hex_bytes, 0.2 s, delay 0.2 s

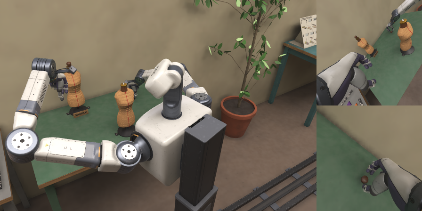R -166 1065 1592, 0 100 0, -51 0 86, 39, tips 15 20 124, 24 74 125, 6 74 125, -10 40 66, -22 39 59. L -430 686 1020, 0 100 0, 10 0 -100, 41, tips 15 -19 124, 24 -75 126, 7 -75 125, -10 -41 66, -21 -39 60. Base. Camera 1889, 1 59 81, 100 -1 0

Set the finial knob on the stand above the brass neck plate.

7F9803835800800800981800800800800800800800800800800800800800800800800800800800800800915800800800800800800800800800800800800800800800800800800
